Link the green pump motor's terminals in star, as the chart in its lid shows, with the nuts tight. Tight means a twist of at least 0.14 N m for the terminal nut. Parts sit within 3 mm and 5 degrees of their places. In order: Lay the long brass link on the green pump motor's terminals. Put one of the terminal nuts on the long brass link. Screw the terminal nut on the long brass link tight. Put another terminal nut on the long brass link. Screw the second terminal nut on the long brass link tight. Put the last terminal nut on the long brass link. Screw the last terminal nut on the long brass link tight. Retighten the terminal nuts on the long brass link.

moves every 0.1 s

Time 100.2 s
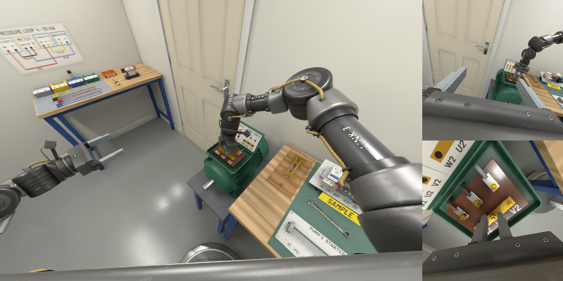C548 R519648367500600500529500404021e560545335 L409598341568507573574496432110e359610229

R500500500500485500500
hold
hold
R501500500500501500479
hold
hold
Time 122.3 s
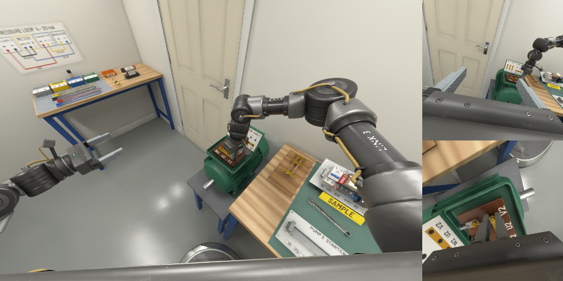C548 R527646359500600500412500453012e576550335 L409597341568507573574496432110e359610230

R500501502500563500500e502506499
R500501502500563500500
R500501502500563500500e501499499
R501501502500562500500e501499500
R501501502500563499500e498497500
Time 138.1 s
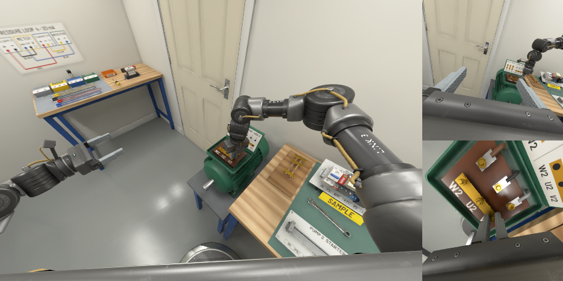C548 R527648359500600500596500527012e577555334 L409598341568507573574496432110e360610229

R501500500500538500500
R501500500500517500500
hold
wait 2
R500500500500500500510
R500500500500500500509
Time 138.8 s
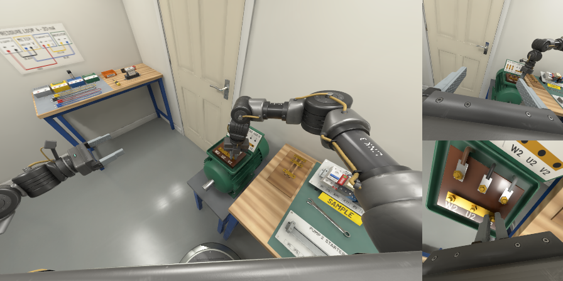C548 R527648359500600500600500493012e578558334 L409598341568507573574496432110e359610229

hold
hold
hold
hold
R500500500500487500500
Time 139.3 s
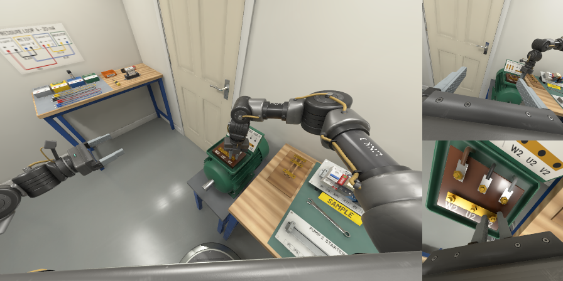C548 R527648359500600500600500494021e578558334 L409598341568507573574496432110e359610229

R500500500500465500500e496490502
R500500500500447500500
R500499500500439500500
R501500500500438500500
R500499500500437500500e494484501
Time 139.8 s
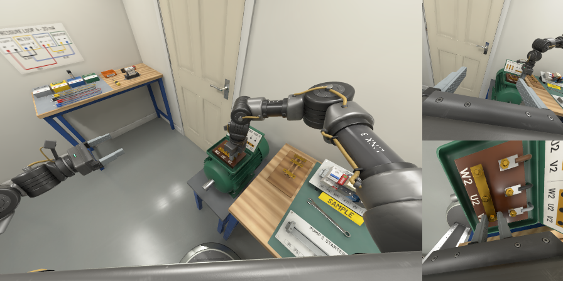C548 R527648359500600500566500575021e576553334 L409598341568507573574496432110e359610229

R500500499500438500500
R500499500500438500500
R500500500500438500500e495485501
R501500500500438500500
R501500500500438500500
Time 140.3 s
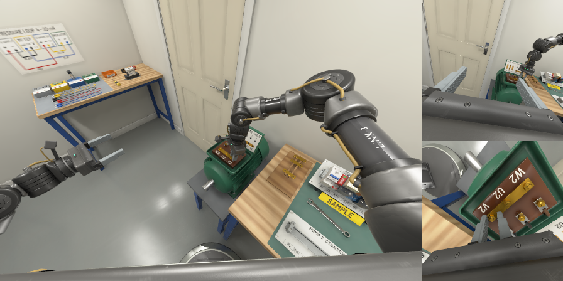C548 R527649359500600500468500595021e573546335 L409598341568507573574496432110e359610229

R500500499500438500500
R500500500500439500500
R500499500500439500500e499494499
R500500500500438500500e500500500
R500500500500437501500e503503500
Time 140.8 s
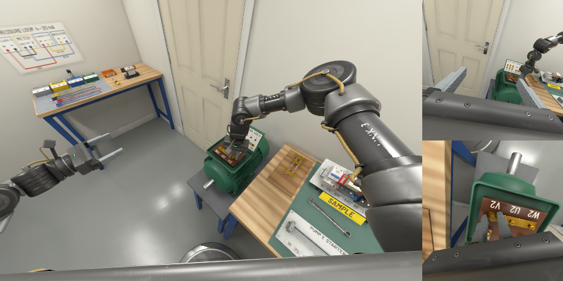C548 R527648359500600500402500521021e571542334 L409597341568507573574496432110e359610229

R500499501500437501500
R501501499500438500500e501502500
R500499500501438500500e502501500
R500500500500438500500e501501500
R500500500500437500500e500500500
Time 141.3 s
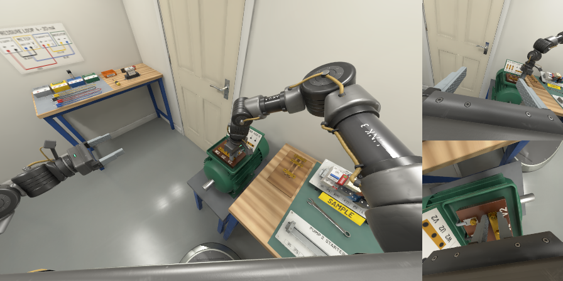C548 R527648359500600500434500425021e571542335 L409598341568507573574496432110e359610229

R500500500500438500500
R500500500500438500500e499499500
R500499500500438500500e498499500
R500500499500444500500e503503500
R501500500500456501500
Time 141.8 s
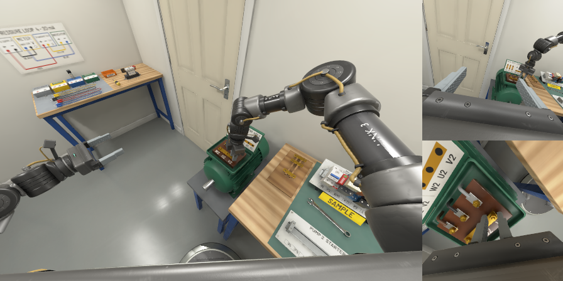C548 R527647359500600500527500404021e570541335 L409597341568507573574496432110e359610229

R501500500500471500500
R500499501500486500500
R499500500
hold
R501500499500500500479
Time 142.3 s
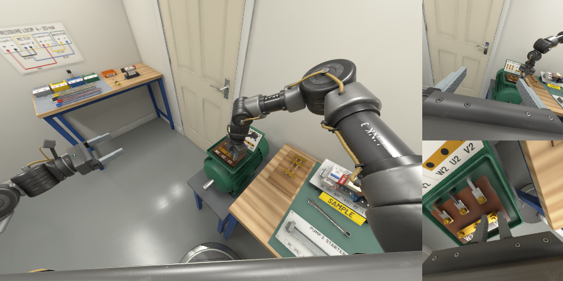C548 R527647359500600500544500410021e570541334 L409597341568507573574496432110e359610229

hold
hold
R500500501
R500500501500512500500
R500500501500534500500
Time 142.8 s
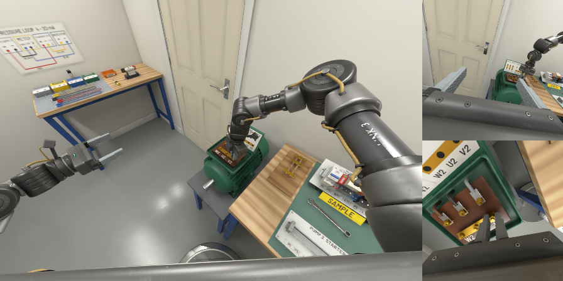C548 R527647359500600500536500407012e570541335 L409597341568507573574496432110e359610229

R500500501500552500500
R500500501500559500500
R500500501500560500500
R500500501500561500500
R500500502500561500500
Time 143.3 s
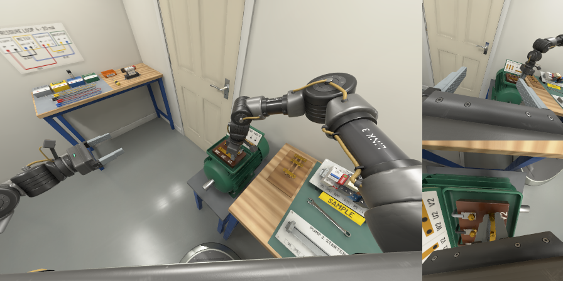C548 R527647359500600500442500418012e574548335 L409597341568507573574496432110e359610229

R500500502500561500500
R500500502500560500500
R500500502500561500500
R500500502500561500500e501503500
R500500502501560500500
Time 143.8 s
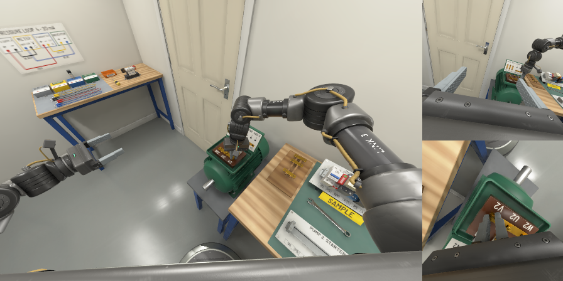C548 R527648359500600499400500505012e577554334 L409597341568507573574496432110e359610229

R500500502501560499500e500500499
R501500502500561499500e499500500
R501500502500561500500e499497501
R501500502500560500500e499497501
R501500502500560500500e499498501
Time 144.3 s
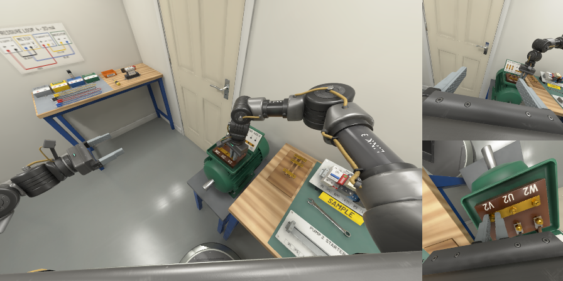C548 R527648359499600500451500587012e577554335 L409597341568507573574496432110e359610229

R501500502500560499500e498499500
R501500502500561499500e499501500
R501500502500561499500e499501500
R501500501500561500500e500499501
R501500501500560500500e500499501
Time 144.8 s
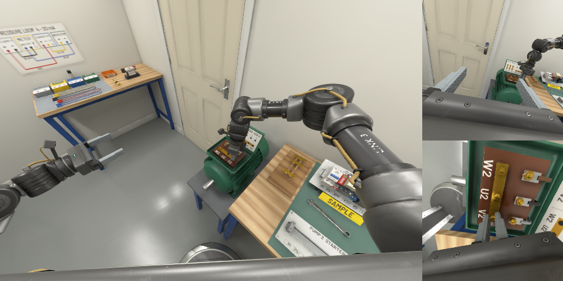C548 R527648359500600500548501588012e577554334 L409598341568507573574496432110e359610229

R501500501500560500500
R501500501500560499500e499501500
R501500501500561499500
R501500501500560500500e501503500
R501500501500548500500
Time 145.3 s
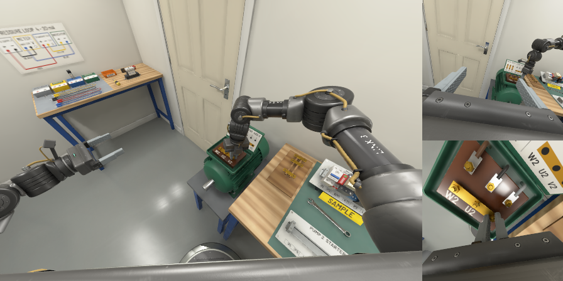C548 R527648359500600500600500507012e577555334 L409597341568507573574496432110e359610229

R501500501500527500500
hold
hold
hold
R500500501500499500510
R500500501500499500509
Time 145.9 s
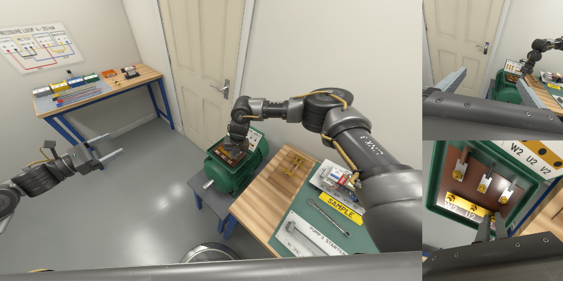C548 R527648359500600500600500493016e577556334 L409597341568507573574496432110e359610229

hold
hold
R500500499500488500500
R500500499500465500500
R500500500500447500500
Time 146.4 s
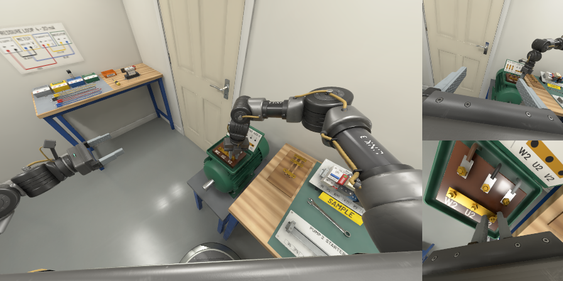C548 R527648359500600500599500512021e577555334 L409597341568507573574496432110e359610229

R500500500501439500500
R500500500500438500500e494485501
R500500500500438500500
R500500500500438500500
R500500500500438500500e495485501
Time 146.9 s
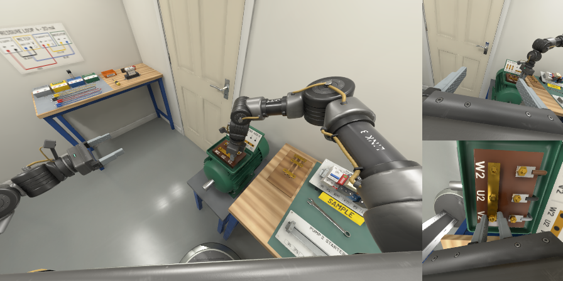C548 R527648359500600500540500591021e575549335 L409598341568507573574496432110e359610229

R500500500500438500500
R500500500500438500500
R499500499500437500500e491485500
R500500500500437500500
R500500499500438500500e495492500
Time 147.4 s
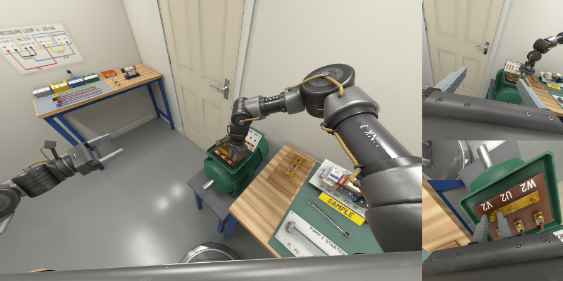C548 R527648359500600500441500580021e570542335 L409598341568507573574496432110e359610229

R500500500500438500500e500501500
R500500500500438500500
R501500501500438500500e501502500
R500500499500438500500
R500500500500438500500e502501500
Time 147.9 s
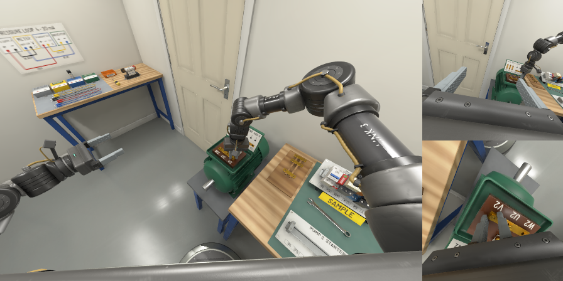C548 R527648359500600500401500489021e570542334 L409598341568507573574496432110e359610229

R500500499500438500500e501501500
R500500500500438500500
R500500500500437500500e501501500
R500500500500437500500e502501500
R501500500500438500500e502502500
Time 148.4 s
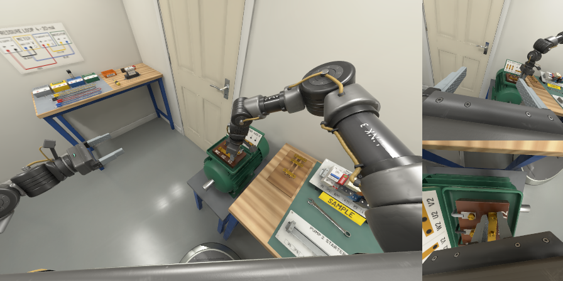C548 R527648359500600500460500409021e571542335 L409597341568507573574496432110e359610229

R501500500500438500500e501500500
R500500500500444500500
R500500500500455500500e499499500
R500500500500471500500
R500500500499486500500
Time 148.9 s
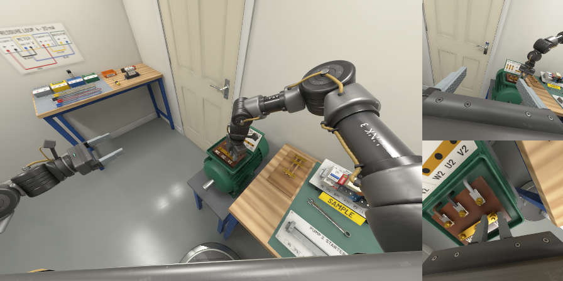C548 R527648359500600500541500409021e570541335 L409597341568507573574496432110e359610229

hold
R501500500500500500500
R501500500500500500479
hold
R500500500
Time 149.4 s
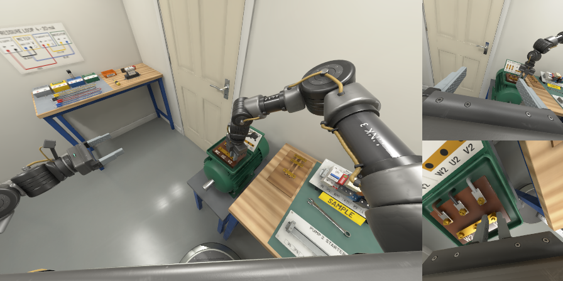C548 R527648359500600499544499410013e570541335 L409597341568507573574496432110e359610229

hold
hold
hold
R499500501501512500500
R499500501501533500500
R499500501500551500500
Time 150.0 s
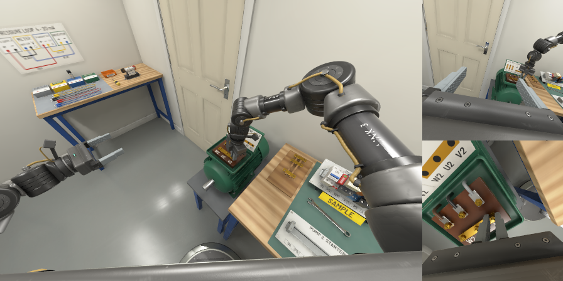C548 R527648359500600500528500404012e571542335 L409597341568507573574496432110e359610229

R499500501500558501500
R499500501501560500500
R499500502501559500500
R499500502500560500500
R499500502500560500500
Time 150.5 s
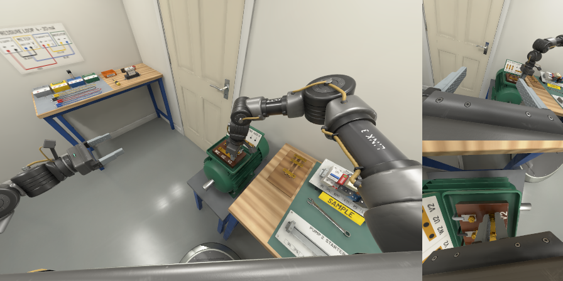C548 R527648359500600500436500423012e575549335 L409597341568507573574496432110e359610229

R499500502500560500500
R499500503500559500500
R500500503500559500500e502504499
R500500503501560500500
R500500503501560500500e499498501
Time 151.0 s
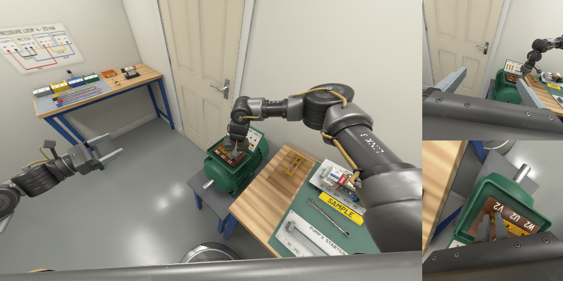C547 R527648359500600500401500510012e576554335 L409597341568507573574496432110e359610230

R501500503500560500500e501501500
R501500503500559500500e499500501
R501501503500560500500e500499500
R501501503500560500500e500499500
R501501502500560500500e499499501
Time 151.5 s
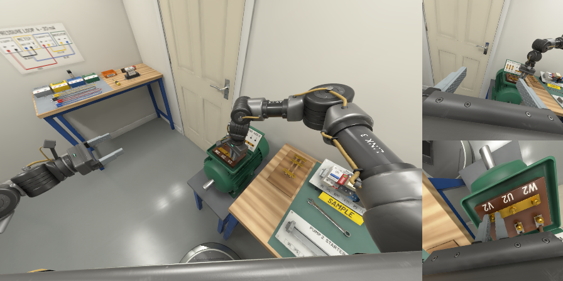C547 R527648359500600500454500589012e577554335 L409597341568507573574496432110e359610230

R502501502500560500500e501500500
R502501502500560500500e500500501
R502501502500548500500
R502501501500527500500
R502501501500510500500
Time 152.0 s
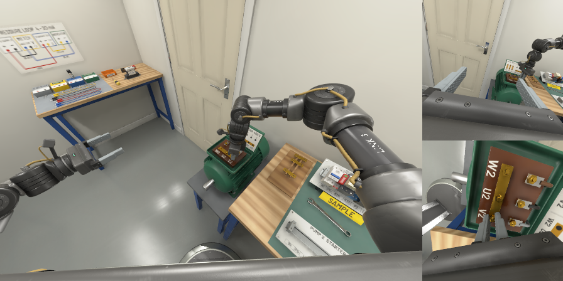C548 R527647359500600500533500595012e577554334 L409597341568507573574496432110e359609230

hold
hold
R502501501500517500500e499498501
R502501501500531500500e498495501
R502501501500527500500
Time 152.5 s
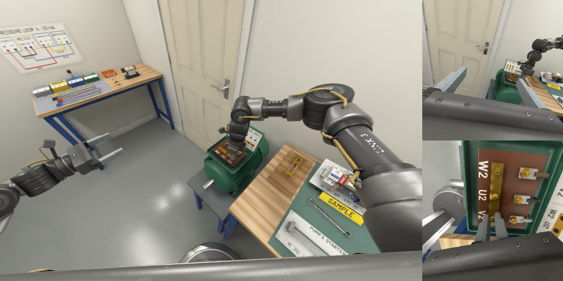C548 R527648359500600500551500586012e577554334 L409597341568507573574496432110e360610229

R502501501500513500500
hold
hold
R502501501500517500500
R502501501500531500500e500503501
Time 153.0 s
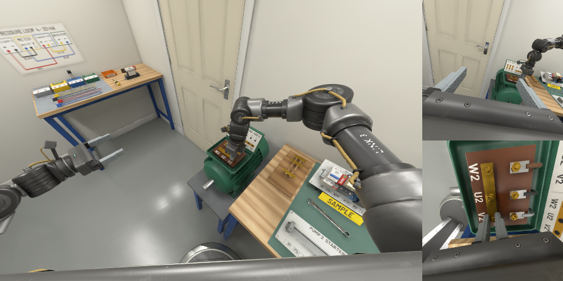C548 R527649359500600500565500576012e577555334 L409598341568507573574496432110e360610229

R501501501500528500500
hold
R501501500
hold
hold
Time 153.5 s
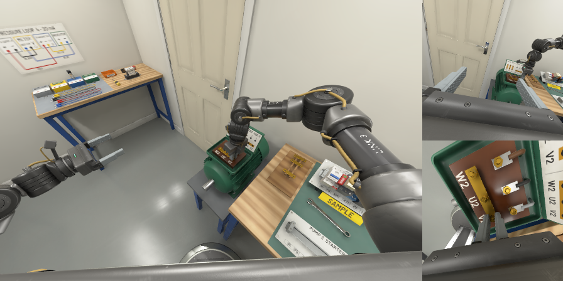C548 R527648359500600500581500558012e577555334 L409598341568507573574496432110e360610229

R501501500500513500500
R501501500500523500500
R501501500500520500500
hold
R501501500500503500500
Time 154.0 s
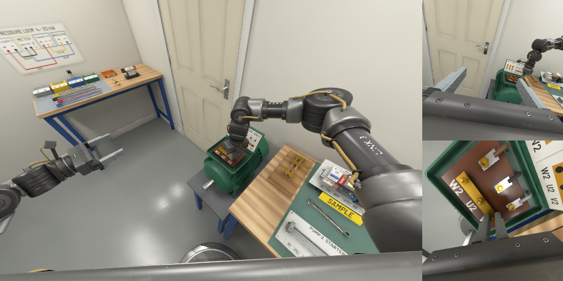C548 R527648359500600500591500540012e577556334 L409598341568507573574496432110e360610229

hold
hold
R501501500500501500510
R501501500500501500509
hold
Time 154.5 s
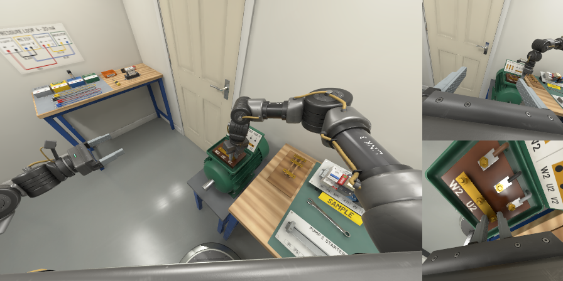C548 R527648359500600500592500539021e577556334 L409598341568507573574496432110e360610229

hold
R501497500e498493502
R501489500e499483502
R496484504500494500500e493477502
R489484510500484500500
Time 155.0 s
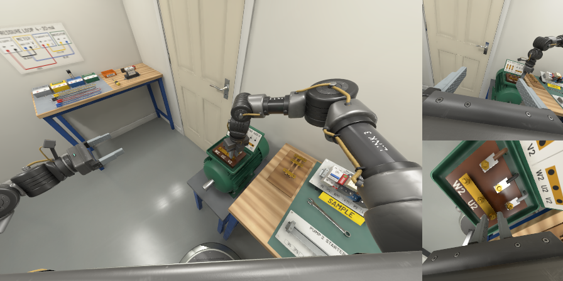C548 R526644360500600500590500543021e576551334 L409597341568507573574496432110e359610229

R481490518500473500500
R476496524500464500500
R473499528500459500500
R472500529500458500500
R476503523500464500500
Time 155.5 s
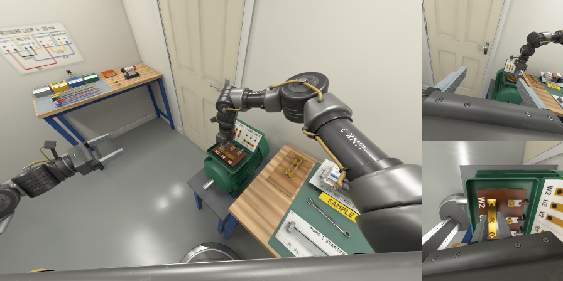C548 R514643372500600499548501588021e559548335 L409598341568507573574496433110e359610229

R484508515501475500500
R493514507501487500500
R498515503
R501512501
hold
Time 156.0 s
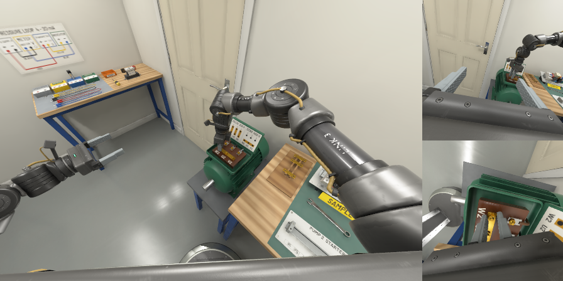C548 R511648375500600500533500594021e549552334 L409598341568507573574496432110e359610229

R500502500500500500500
hold
hold
R500501500500500500479
hold
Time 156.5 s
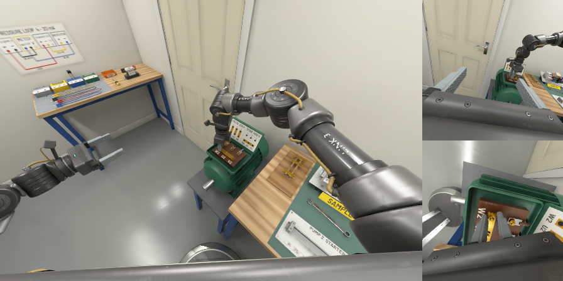C548 R511648375500600500533500594019e549552334 L409598341568507573574496432110e359610229

hold
hold
R501501501500503500500
R500501501500520500500
R500501501500535500500
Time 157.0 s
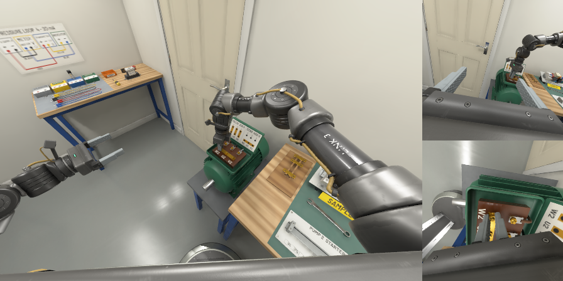C548 R511648375500600500547500588012e550553334 L409598341568507573574496432110e359610229

R500501501500531500500
hold
hold
hold
R501501501500518500500
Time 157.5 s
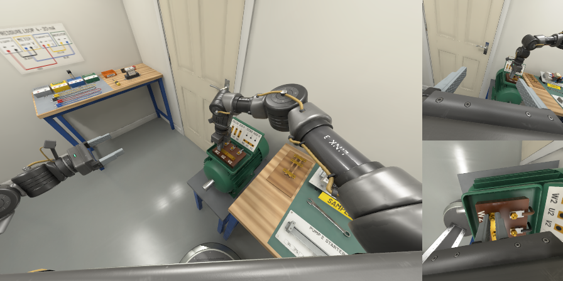C548 R511648375500600500564500577012e550555334 L409598341568507573574496432110e359610229

R501501501500532500500
R501501501500528500500
hold
hold
hold
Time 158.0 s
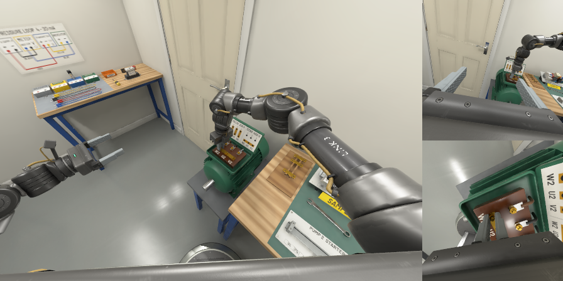C548 R511648375500600500583500556012e551557334 L409598341568507573574496432110e359610229

R500501501500518500500
R500501501500532500500e500503500
R500501501500528500500
hold
hold
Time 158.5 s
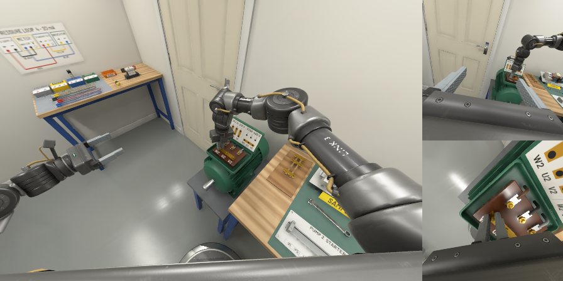C548 R511648375500600500596500529012e551557334 L409597341568507573574496432110e359610229

hold
R501501501500508500500
R501501501500514500500
R501501501500512500500
hold
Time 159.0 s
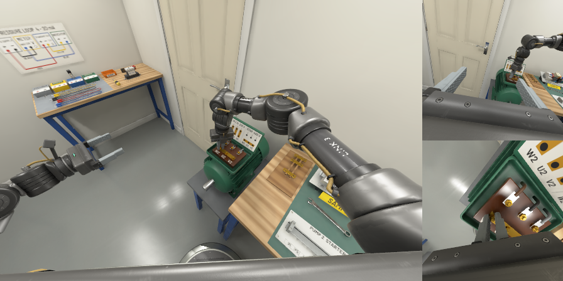C548 R511648375500600500598500518012e551558334 L409597341568507573574496432110e359610229

hold
R500501501500502500510
R500501501500502500509
hold
R500501500
R500500500
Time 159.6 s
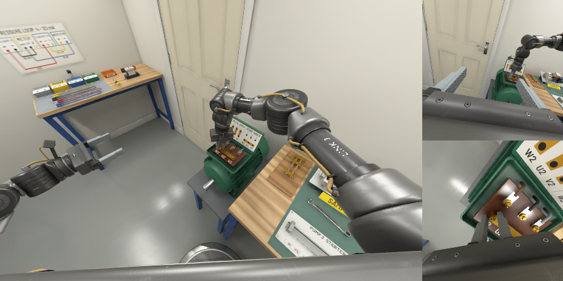C548 R511648375500600500599500516021e551558334 L409597341568507573574496432110e359610229

R500493500
R501486500500498500500e504484500
R504483497501487500500e511478501
R508487492500475500500e515477503
R511493488500464500500 Le500498499
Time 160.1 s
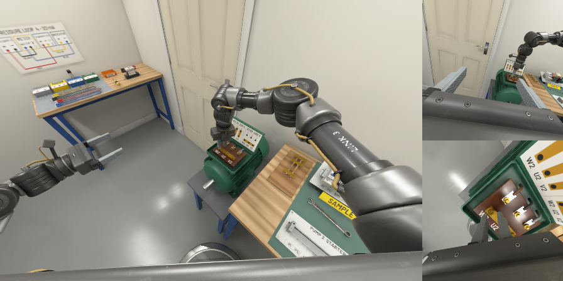C548 R513641374500600500593500537021e554550335 L409596341568507573574496432110e359609229

R514498487500459500500
R513498487500457501500e521491500
R513502487499459500500
R510506490500467500500
R506512493500478500500
